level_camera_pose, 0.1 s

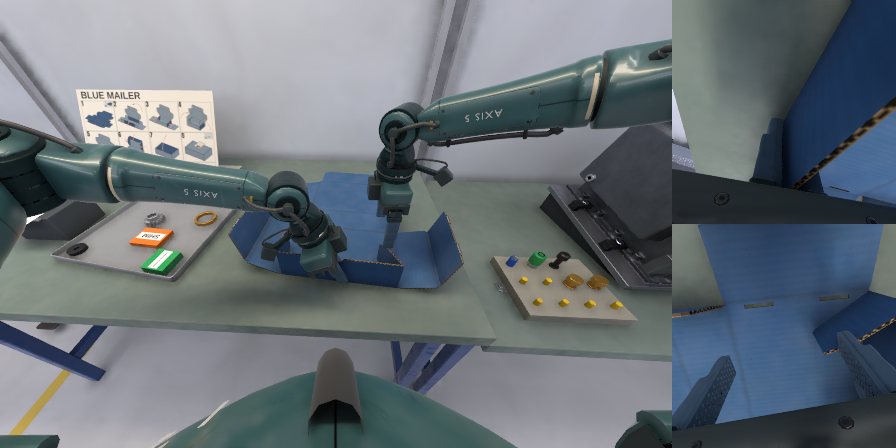R 107 326 366, 0 100 -2, -1 -2 -100, 92. L 11 381 278, 40 92 -2, 1 2 100, 5. Base. Head 0 41. Camera 405, 0 66 75, 100 0 0
R527582341500600498499498400092 L503595319540592498501502600005 B500500500 E500500

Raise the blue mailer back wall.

R527580341501600499499499400095 L503595321541591500498501600000
